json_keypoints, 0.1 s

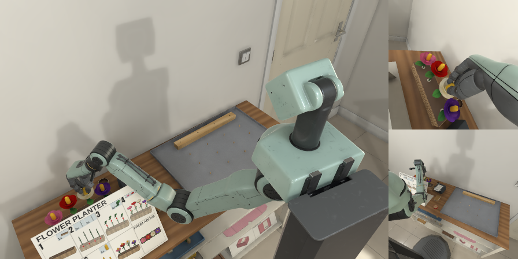R 541 531 206, 4 -1 -100, 64 77 2, 6, tips 19 44 149, 32 69 151, 8 69 150, -13 50 71. Base. Camera -337 438 1215, 68 -30 -67, -41 -91 -1
{"arm": {"points": [536.3, 531.9, 325.9, 532.9, 520.7, 205.8, 549.5, 540.5, 206.3], "thumb": [19.4, 44.3, 149.3], "index": [31.6, 69.1, 150.8], "middle": [7.6, 69.4, 150.0], "ring": [-13.3, 50.4, 71.4]}, "base": [0.0, 0.0, 0.000]}

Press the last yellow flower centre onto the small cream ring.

{"arm": {"points": [536.5, 532.0, 325.4, 532.5, 520.1, 205.3, 550.1, 541.1, 205.7], "thumb": [19.5, 43.5, 149.0], "index": [31.5, 69.8, 150.5], "middle": [7.8, 70.1, 149.7], "ring": [-13.3, 50.9, 70.5]}, "base": [0.0, 0.0, -0.001]}
